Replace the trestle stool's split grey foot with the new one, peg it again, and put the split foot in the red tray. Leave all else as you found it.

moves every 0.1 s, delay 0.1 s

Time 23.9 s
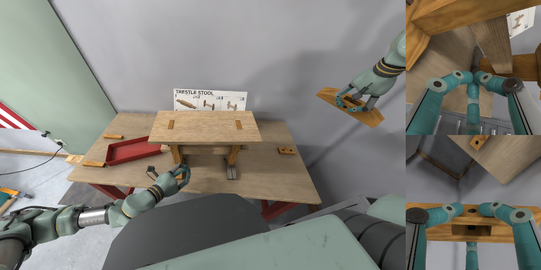C549 R641580357519595524490477597039t500475644i517507644m464517647e634547280 L483638319554538575500411545004t500510647i508495647m491495646e379607256

B491477462
B495485477
hold
Ri488501496m520487493
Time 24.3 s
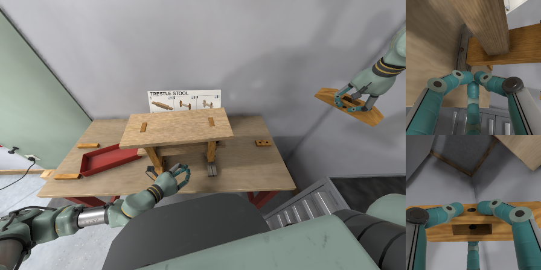C548 R640580358519595524489477597039t500475644i519504644m467519647e636547278 L482637320554538575500411545004t500510647i508495647m491495646e380607260

hold
hold
hold
Ri488502496m520486493
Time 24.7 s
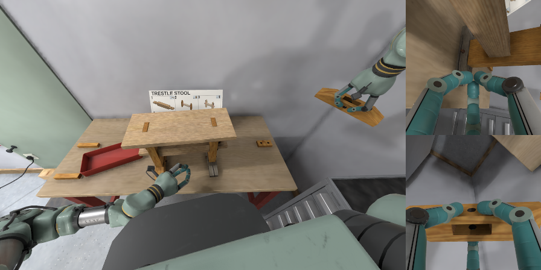C548 R642580358519595524489478597039t500475644i519504644m467519647e639547277 L484638320554537575500411545004t500510647i508495647m491495646e384607260

hold
hold
hold
hold
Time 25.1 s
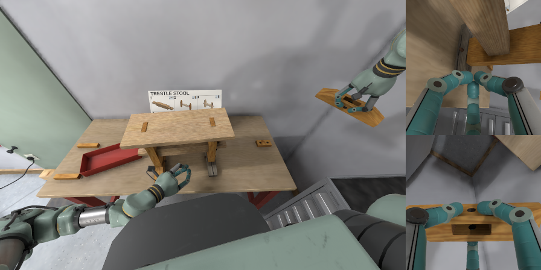C548 R642580358519595524490477597039t500475644i518504644m466518647e638547277 L483638320554538575500411545004t500510647i508495647m491495646e383607260

hold
Ri487503496m520486493
hold
R496498497500501500500
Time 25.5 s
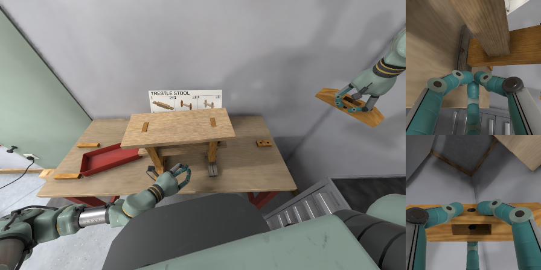C548 R642580358519595524489477597039t500475644i518504644m466518647e638547277 L483638320554538575500411545004t500510647i508495647m491495646e383607260

R484500493498504502500
R471502488496508505500
R457504484494512507500
R449506480493516509500
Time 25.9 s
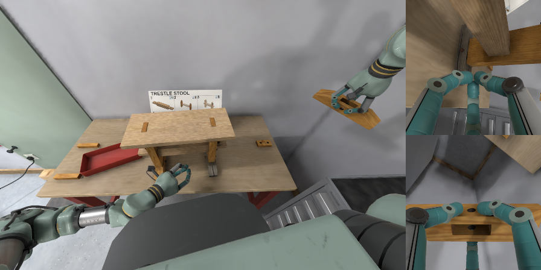C548 R636581356517596521496480598039t500475644i518505644m465517647e638547277 L483638320554538575500411545004t500510647i508495647m491495646e383607260

R442507477492518510500
R439509475491519511500 L499499499
R438509474491519512500
R438510475491519512500
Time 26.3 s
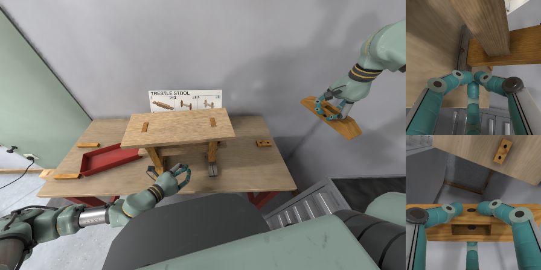C548 R617584348509599509517489598039t500475644i518505644m465517647e637546280 L483638320554538575500411545004t500510647i508495647m491495646e383607260

R441513476491518511500
R447519478492516510500
R458529482494513508500
R470540487495510506500
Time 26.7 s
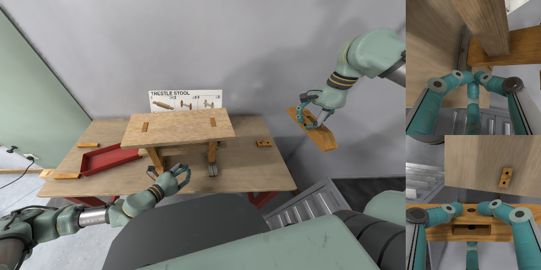C548 R597591340497600499539502592039t500475644i518505644m465517647e636545283 L483638320554538575500411545004t500510647i508495647m491495646e383607260

R482551492497506504500
R491559495
R496564497e500512501
R498566498e499511504
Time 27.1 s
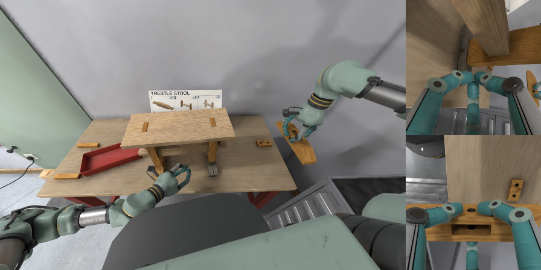C548 R592607339494600496544507590039t500475644i518505644m465517647e636548283 L483638320554538575500411545004t500510647i508495647m491495646e383607260

R499567499e498511507
R500567499e495512511
R500567499e493512515
R500566499
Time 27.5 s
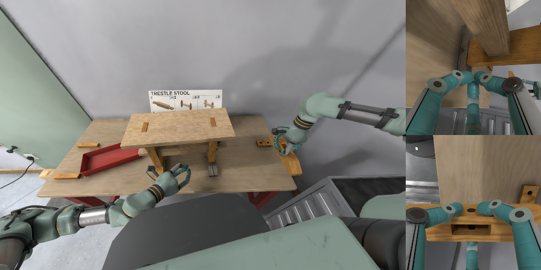C548 R592633339493600496544507590039t500475644i518505644m465517647e635553286 L483637320554538575500411545004t500510647i508495647m491495646e383607260

R500562499
R500555498
R501546498
R500535498
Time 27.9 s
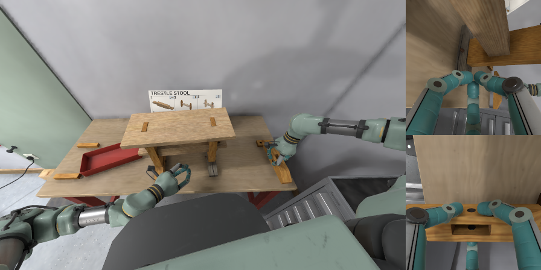C548 R592651338493600496543507590039t500475644i518505644m465517647e632556291 L483637320554538575500411545004t500510647i508495647m491495646e383607260

R500525499
R500516499t500504498i493500497m514491496
R499508499t500501500i498500500m503498500
Rt500499500i501501500m499500500
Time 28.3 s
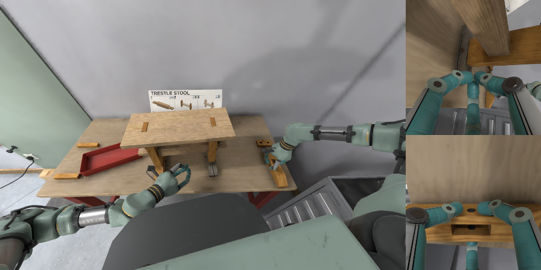C548 R592660338493600496543507590039t500475644i518504644m465517647e630560294 L483637320554538575500411545004t500510647i508495647m491495646e383607260

Rt500498500i502502500m498501500
Rt500496500i503503500m498501500
Rt500494500i506505500m497502499
Rt500484501i519515502m490507499
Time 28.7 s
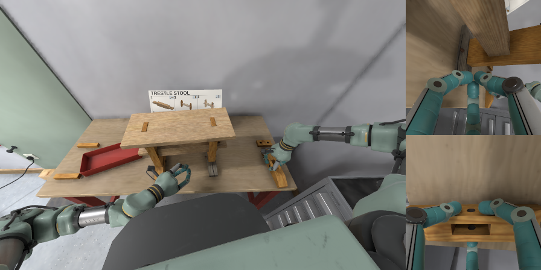C548 R592660339493600496543506590048t500471645i521507644m461520648e630560294 L483637320554538575500411545004t500510647i508495647m491495646e383607260

Rt500481502i521516503m486511499
Ri518514502m489509499
Rm498503500
Rt500497500i504504500m505498500
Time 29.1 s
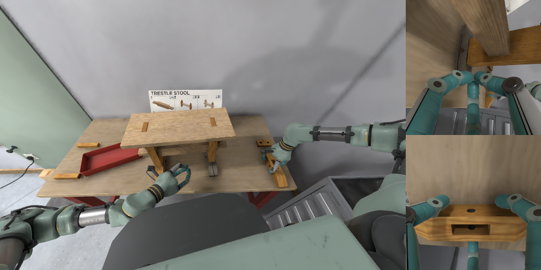C548 R592660339493600496543506590085t500453646i540522647m449529647e630560294 L483637320554538575500411545004t500510647i508495647m491495646e383607260

Rm508496500
Rt500499500
Rm503498500
hold
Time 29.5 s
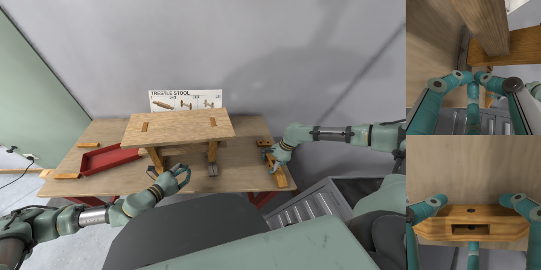C548 R592660339493600496543506590083t500451646i543524647m457525647e630560294 L483637320554538575500411545004t500510647i508495647m491495646e383607260

hold
R499487499m501499500
R497476499501500501500t500502500i498499500m503498500
R492468500502500502500t500505500i494497500m506496500
R486468501504499503500t500503500i497499500m503498500
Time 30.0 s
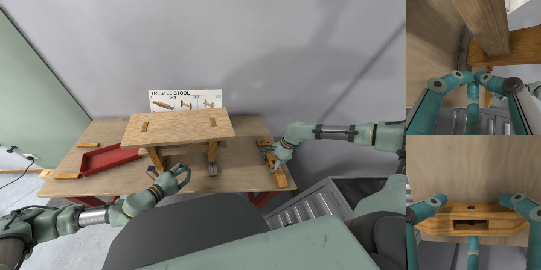C548 R591655339492600497543506590079t500453646i541524647m459524647e631559292 L483637320554538575500411545004t500510647i508495647m491495646e383607260

R477473502505499504500t500506499i492496499m507496499
R469480504507498505500t500515498i483490496m517490496
R462488505509498506500t500503500i497498500m504498500
R458494506510498507500t500510499i488493498m513493498 L500500500
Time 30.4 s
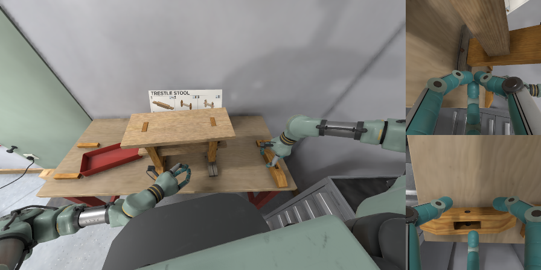C548 R584648340488599503542502591056t500462645i530518645m469518645e632557291 L483637320554538575500411545004t500510647i508495647m491495646e383607260

R455498506511498508500t500497501i505503502m495503502 L503508507
R454499506511498509500t500502501i501500501m499501501e491502514 L506517515
R455499505512497509500 L510528524
R455499505512497508500t500503501i499499501m501499501 L513535530
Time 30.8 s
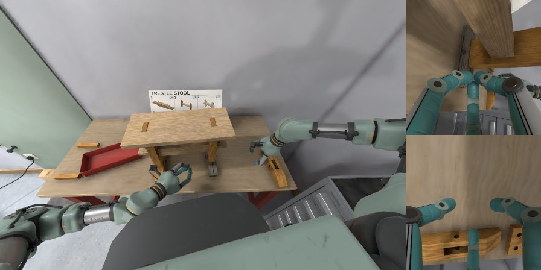C548 R569648343479597515540495592056t500463646i531518646m469518646e630558294 L485641323554537575500411545004t500510647i508495647m491495646e385608261

R455499505511497508500t500503499i495497499m505497499 L515539535
R454499506511498509500t500510497i486492496m514492496 L516539537500501500500t500496500i496502500m503502500
R455499506511498509500t500503499i498499499m503498499 L517534538t500495500i496503500m504503500
R457500506512498509500t500510498i489494497m511494497 L517528538t500495500i496503500
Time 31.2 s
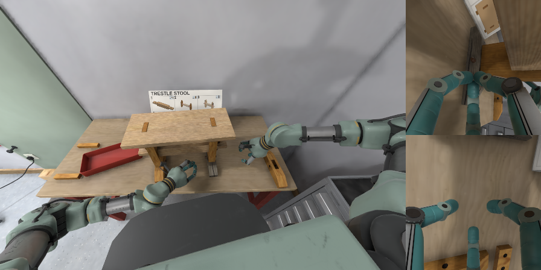C548 R552648346469591527538485591037t500471645i522513644m478513644e626562300 L491656336555537575500411545001t500508647i507496647m492496647e396615267

R462503505512497508500t500499502i502501502m498501502 L516520536t500496498i495503497m505503497
R467507505513497508500t500502502i499500502m501500502 L515513533t500486492i482511487m518510488
R473511505514496509500t500501502i501501503 L515508528t500475484i470518474m530517475
R478515505515496509500t500503499i497498499m503498499 L514505522t500469477i463522463m536521464
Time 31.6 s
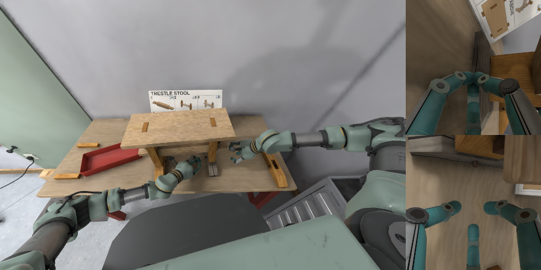C548 R542650348461584537537477590037t500472647i522513646m478513646e623567302 L496661347555537575500410545000t500506647i506497647m494497647e403616271

R482517505514496509500t500514494i483490492m517490492 L513502514
R484518504513497508500t500505500i496497500m504498500 L512500508i464521463
R485519505511497507500t500501502m500500502 L510499504
R486519505509498505500t500498503i504502504m496502504 L509499502
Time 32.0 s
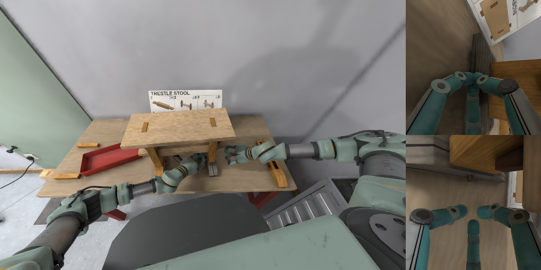C548 R535655351451573547536467587017t500481644i513508644m487508643e622577301 L500663352555537575500411545000t500505646i505497647m495497646e409617276

R487517506506499503500t500502500i498499500m502498500 L508499500
R488514506504499502500t500509496i488494494m512493494 L507499500
R492509504t500502499i497499499m502499499e491509505
Rt500499501i503502502m497502502 L502498499
